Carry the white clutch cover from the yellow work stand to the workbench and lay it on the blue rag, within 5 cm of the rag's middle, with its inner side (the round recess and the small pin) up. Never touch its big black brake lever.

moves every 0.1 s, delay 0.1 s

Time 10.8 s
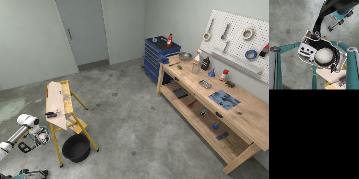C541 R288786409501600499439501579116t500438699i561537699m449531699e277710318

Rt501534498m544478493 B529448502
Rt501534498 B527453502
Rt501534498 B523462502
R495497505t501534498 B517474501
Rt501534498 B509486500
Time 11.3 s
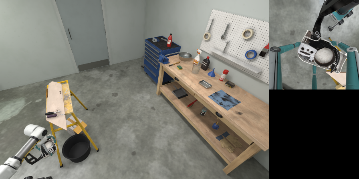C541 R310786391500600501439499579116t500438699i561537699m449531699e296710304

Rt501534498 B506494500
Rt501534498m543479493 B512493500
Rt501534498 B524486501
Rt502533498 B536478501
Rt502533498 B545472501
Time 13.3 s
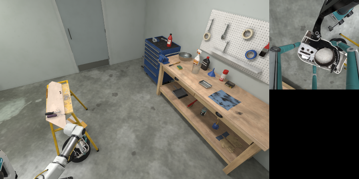C541 R384786394500600501438500579116t500438699i561537699m449531699e373710305

Rt502533498 B567489500
Rt502533498 B568489500
Rt502533498 B568488500
Rt502533498 B565488500
Rt502533498m542480494 B562489500
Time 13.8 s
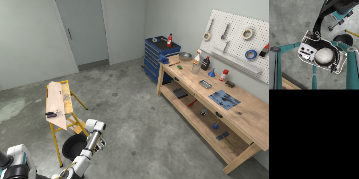C541 R420786403500600500438500579116t500438699i561537699m449531699e408710313

Rt502533498 B557490500
Rt502533498 B551491500
Rt502532498i451472494 B544493500
Rt502532498 B536494500
Rt502532498 B526496500
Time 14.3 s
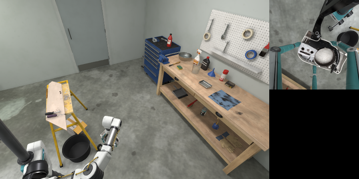C541 R446786409500600500438500579116t500439699i560537699m449532699e434710320

Rt502532498 B516497500
Rt502532498 B507499500
Rt502532498 B503500500
Rt502532498 B504500500
Rt502532498 B508500500
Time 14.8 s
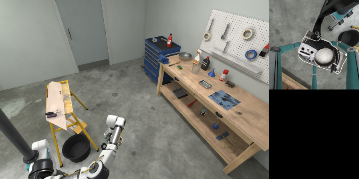C541 R450786410500600500438500579116t500439699i560538699m449532699e439710321

Rt502532498 B512500500
Rt502532498 B516500500
Rt502532498 B520500500
Rt502532498m542480493 B524501500
Rt502532498 B527501500
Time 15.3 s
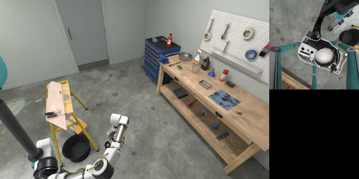C541 R457786413500600500438500579116t500439699i560538699m449532699e445710324

Rt502532498i452472494 B530501500
Rt502532498 B534501500
Rt502532498m542481493 B537501499
Rt502532498 B540501499
Rt502532498 B544501500
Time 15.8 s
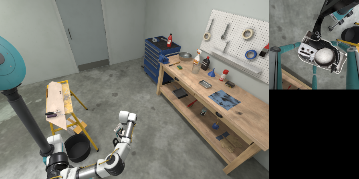C541 R474786421500600500438500579116t500439699i561538699m449532699e460710331

Rt502532498 B547501500
Rt502532498 B549501500
Rt502532498 B552502500
Rt502532498 B555502500
Rt502532498 B558502499
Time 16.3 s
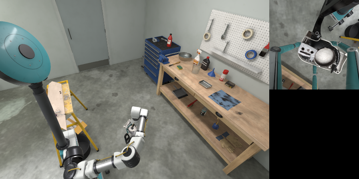C541 R500786433500600500438500579116t500439699i561538699m449532699e489710344

Rt502531498 B560501499
Rt502531498 B562501500
Rt502531498 B564502500
Rt502531498 B566502500
Rt502531498 B568502500
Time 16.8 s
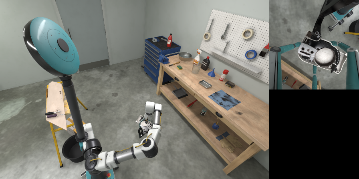C541 R528786445500600500438500579116t500439699i561538699m449532699e513710355

Rt502531498 B570502499
Rt502531498 B571502499
Rt502531498 B573502500
Rt502531498 B574502500
Rt502531498 B575502499
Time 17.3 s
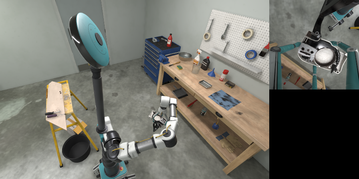C541 R566786463500600500438500579116t500439699i561538699m449532699e555710374

Rt502531498 B575502499
Rt502531498 B576502500
Rt502531498 B577502500
Rt502531498 B578502500
Rt502531498 B577502499
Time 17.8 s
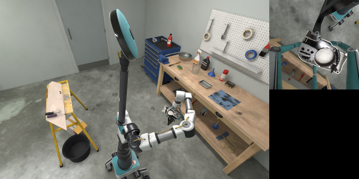C541 R600786478500600500439500579116t500439699i561538699m449532699e585710388

Rt502531498 B577502499
Rt502531498m542481493 B577502500
Rt502531498 B577502500
Rt502531498 B576502499
Rt502531498 B575502499
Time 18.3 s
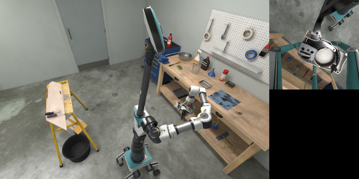C541 R638786495500600500439500579116t500439699i561538699m449532699e622710405

Rt502531498 B574502500
Rt502531498 B573502500
Rt502531498 B572502500
Rt502531498 B570502499
Rt502531498i451473494 B569502499
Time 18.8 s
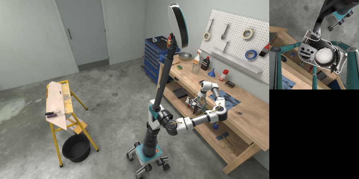C541 R678786513500600500439500579116t500439699i561538699m449532699e666710424

Rt502531498 B567502500
Rt502531498 B565501500
Rt502531498 B563501500
Rt502531498 B561502499
Rt502531498 B558502499
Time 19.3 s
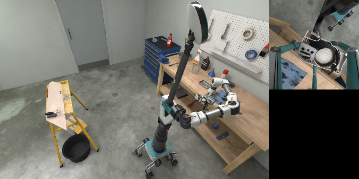C541 R710786527500600500439500579116t500439699i561538699m449532699e697710438

Rt502531498 B556502500
Rt502531498 B553501500
Rt502531498 B551501500
Rt502531498 B548501500
Rt502531498m543481493 B545501500
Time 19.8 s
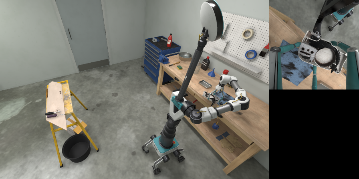C541 R733786538500600500439500579116t500439699i561538699m449532699e718710448

Rt502531498 B541501500
Rt502531498 B538501499
Rt502531498 B535501499
Rt502531498 B532501500
Rt502531498 B528501500
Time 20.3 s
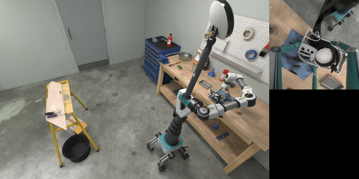C541 R753786546500600500439500579116t500439699i561538699m449532699e738710457

Rt502531498 B525501500
Rt502531498 B522501500
Rt502531498 B518500500
Rt502531498 B514500500
Rt502531498 B510500500
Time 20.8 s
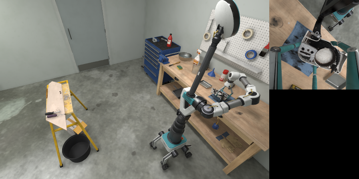C541 R764786551500600500439500579116t500439699i561538699m449532699e752710463

Rt502531498 B506500500
Rt502531498 B503500500
Rt502531498
Rt502531498
Rt502530498
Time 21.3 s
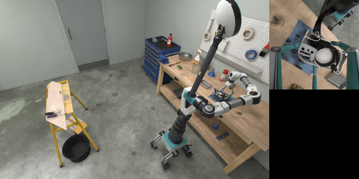C541 R766786552500600500439500579116t500439699i561538699m449532699e753710463

Rt502530498
Rt502531498
Rt502531498
Rt502530498
Rt502530498
Rt502530498
Rt502530498
Rt502530498
Rt502530498
R503499500t502530498
R516502500t502530498
R530507499t502530498
R542514499t502530498
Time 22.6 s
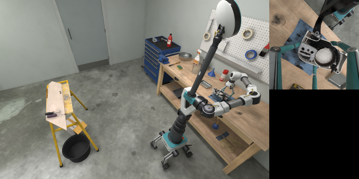C541 R771787552500600500439500579116t500439699i561538699m449532699e754712464

R547521499t502530498
R546528499t502530498
R539533499t502530498
R528535499t502530498
R518533500t502530498
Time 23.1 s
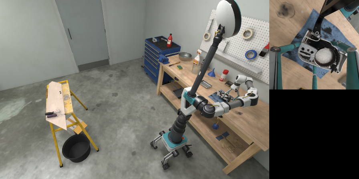C541 R789801551499600500439499579116t500439699i561538699m449532699e756722468

R509526500t502530498
R502517500t502530498
R499507501t502530498
Rt502530498
Rt502530498
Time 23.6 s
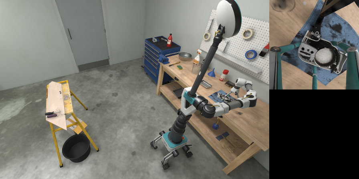C541 R792809551500600500439500579116t500439699i561538699m449532699e757726468

Rt502530498
Rt502530498
Rt502530498
R499498500t502530498
R499500500t502530498
R499502500t502530498
R498504500t502530498
R498504500t502530498
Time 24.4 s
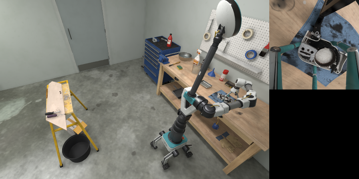C541 R792810551500600500439500579116t500439699i561538699m449532699e757727469

R498504500t502530498
R499504500t502530498
R499505501t502530498
R499498500t502530498
Rt502530498
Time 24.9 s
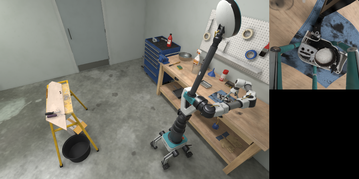C541 R792811551500600500439500579116t500439699i561538699m449533699e757728469

Rt502530498i451474494
Rt502530498m543481493
Rt502530498
Rt502530498
R498499501t502525499i458477497m537484495
Rt501510500i482490501m516493500
Rt500499500i500501500m499500500
Rt500499500i501501500m499501500
Rt500499500i501501500m499501500
Rt500499500i501501500m499501500
Rt500496500i503502500m496502500
Rt500487500i508503500m489505500
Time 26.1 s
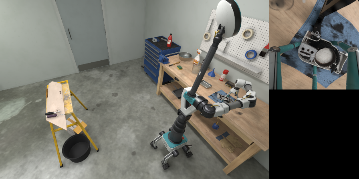C541 R792811551500600500439500579123t500436699i564540699m446534699e757727469

Rm489504500
Rt500493501i503500501m493502500
R499498500t500499501i499498501
R499491500i497497500
R499481500t500501500i496497500
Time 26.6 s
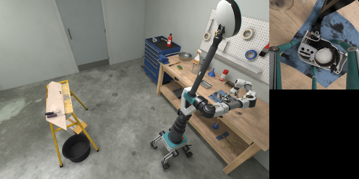C541 R792811551500600500439500579142t500424700i570541700m435538700e757727469

R498464500i496498500
R498449500m500499500
R498440501i499499500
R498437501499500500500
R498443501
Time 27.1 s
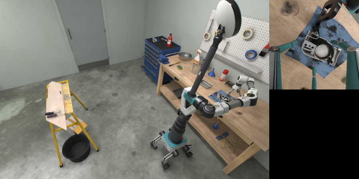C541 R792793551500600501439500579138t500425700i566538700m435538700e755718469

R498451501
R498468500
hold
hold
hold
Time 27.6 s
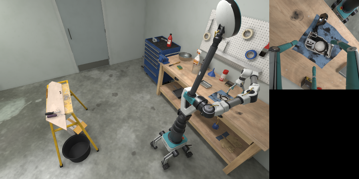C541 R792778551500600500439500579138t500425700i566538700m435538700e753712471

hold
hold
hold
hold
hold
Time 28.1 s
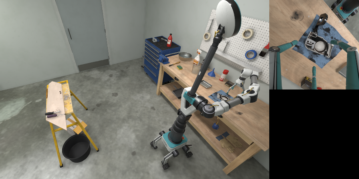C541 R792777551500600500439500579138t500425700i566538700m435538700e753712471

hold
hold
hold
hold
hold
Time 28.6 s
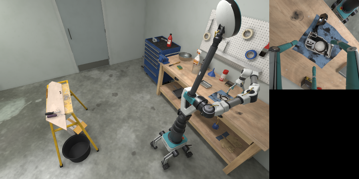C541 R792778551500600500439500579138t500425700i566538700m435538700e753712471

done
